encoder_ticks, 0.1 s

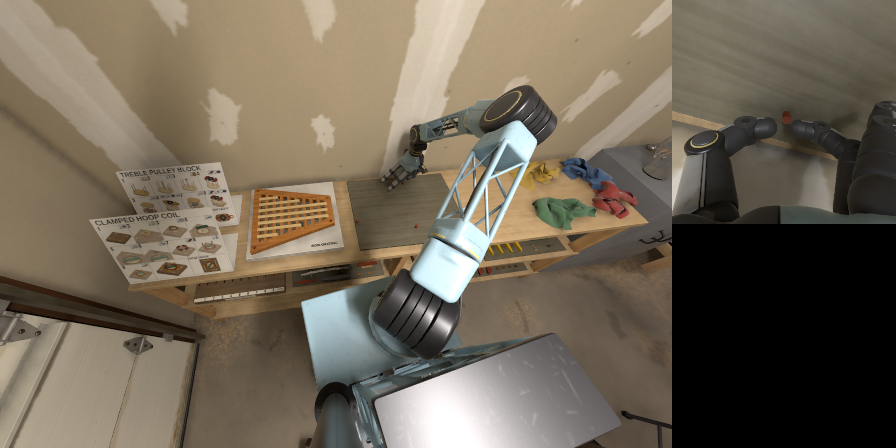R joints 53 65 35 82 -44 48 -101, 720 -403 48, 0 1 -100, -14 99 1, 16, tips 0 -21 158, 30 119 162, 0 18 160, -30 124 157. Torso joints 652. Base. Head -16 57. Camera 7 184 929, 52 -15 -84, -27 -96 0
2651,2785,2446,2979,1550,2593,896,16,0,-21,158,30,119,162,0,18,160,-30,124,157,652,0,0,2048,1867,2700

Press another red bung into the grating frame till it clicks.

2643,2793,2440,2979,1546,2583,904,15,0,-21,158,30,124,156,0,18,160,-30,124,157,652,0,0,2048,1867,2700
